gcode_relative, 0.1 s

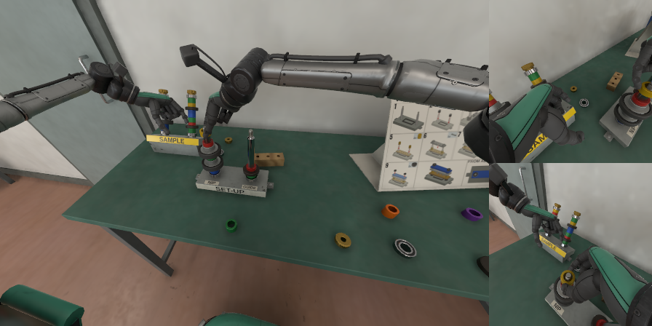R 524 225 209, -20 46 -87, 92 39 -1, 15, tips 15 26 124, 15 67 125, 6 46 63, -10 43 56, -22 42 51. L 598 376 170, -18 -47 -87, -94 35 0, 46, tips 15 -5 124, 15 -88 126, 6 -44 74, -10 -40 66, -22 -39 60. Base. Head 13 33. Camera 159 20 445, 71 19 -67, 23 -97 -4

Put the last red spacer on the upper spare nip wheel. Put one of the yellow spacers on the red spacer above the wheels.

T1 G91 G1 X0.8 Y0.1 Z-7.1 A0.0 B0.0 C0.0 S0.3
